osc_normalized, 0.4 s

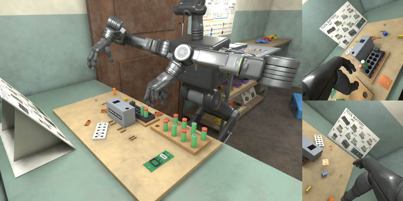R 488 -269 210, 0 0 -100, 100 0 0, 96, tips 15 -12 123, 21 106 124, 4 106 125, -13 107 122, -28 104 102. L 461 105 119, 0 -2 -100, -91 42 -1, 29, tips 15 -25 124, 24 -69 125, 7 -70 125, -10 -40 62, -22 -40 57. Base. Camera 952 608 468, -61 -67 -43, -74 68 -1

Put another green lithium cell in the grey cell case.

[0.001, 0.002, 0.000, 0.000, 0.000, 0.000, -1.00, 0.000, 0.000, 0.000, 0.000, 0.000, 0.000, 0.000, 0.000, 0.000, 0.000, 0.000, 0.000, 0.000, 0.000, 0.000, -0.167, 0.409, -0.068, 0.024, -0.005, 0.002, 0.38, 0.000, 0.000, 0.000, 0.000, -0.007, 0.000, 0.000, 0.000, 0.000, 0.001, 0.002, 0.016, 0.000, 0.000, 0.000, 0.000, 0.000, 0.000]
